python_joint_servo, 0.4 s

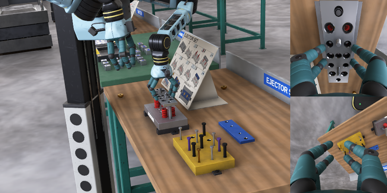R joints 50 136 -54 134 -66 67 93, 271 -452 1190, 14 0 -99, 0 100 0, 22, tips 19 -19 131, 19 19 131, -19 19 131, -19 -20 131. L joints 78 3 -115 105 -109 70 -41, 275 -55 941, 0 0 -100, -86 -51 0, 51, tips 19 33 130, 19 -34 131, -19 -34 131, -19 34 131. Torso joints 857. Base. Camera 702 -1615 1521, -29 90 -34, 96 28 -8
right.servo_j([0.879, 2.382, -0.944, 2.338, -1.151, 1.177, 1.630])
right.gripper.move(0.022)
right.move_thumb(0.019, -0.019, 0.131)
right.move_index(0.019, 0.019, 0.131)
right.move_middle(-0.019, 0.019, 0.131)
right.move_ring(-0.019, -0.020, 0.131)
left.servo_j([1.360, 0.044, -1.999, 1.826, -1.903, 1.214, -0.724])
left.gripper.move(0.051)
left.move_thumb(0.019, 0.033, 0.130)
left.move_index(0.019, -0.034, 0.131)
left.move_middle(-0.019, -0.034, 0.131)
left.move_ring(-0.019, 0.034, 0.131)
torso.move(0.857)
base.move(0.000, 0.000, 0.000)

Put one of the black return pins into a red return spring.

right.servo_j([0.880, 2.384, -0.945, 2.340, -1.151, 1.176, 1.629])
left.servo_j([1.346, 0.038, -2.010, 1.808, -1.916, 1.203, -0.727])
left.gripper.move(0.037)
left.move_thumb(0.019, 0.010, 0.125)
left.move_index(0.019, 0.001, 0.120)
left.move_middle(-0.019, 0.001, 0.120)
left.move_ring(-0.019, 0.000, 0.120)
